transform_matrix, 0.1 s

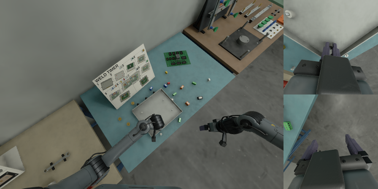R 292 -438 936, 0 0 -100, 0 -100 0, 94. L 302 -76 877, 0 0 -100, -29 -96 0, 12. Base. Camera 216 2 1714, 36 1 -93, 3 -100 0
right matrix: 1.000 0.000 0.000 0.292 0.000 -1.000 0.000 -0.438 0.000 0.000 -1.000 0.936; gripper: 0.094
left matrix: 0.958 -0.288 0.000 0.302 -0.288 -0.958 0.001 -0.076 0.000 -0.001 -1.000 0.877; gripper: 0.012
base: 0.000 0.000 0.000

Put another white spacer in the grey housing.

left matrix: 0.957 -0.289 0.000 0.302 -0.289 -0.957 0.000 -0.076 0.000 0.000 -1.000 0.873; gripper: 0.007
